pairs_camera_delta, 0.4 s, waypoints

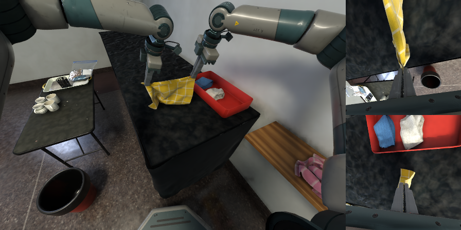R 107 -205 637, -22 48 85, 23 87 -43, 3. L -122 -155 589, -32 48 82, 20 88 -44, 3. Base. Head -6 46. Camera 524, 0 -69 -72

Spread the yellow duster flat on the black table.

R: position x=+13 y=+58 z=-1 rotation rx=-0.3 ry=+0.1 rz=-0.1 grip=-3 | L: position x=+12 y=+57 z=-2 rotation rx=+0.6 ry=+1.7 rz=-1.8 grip=-3 | base forward=+0 left=+0 turn_left=+0.0 | head pan=-0.1 tilt=+0.0
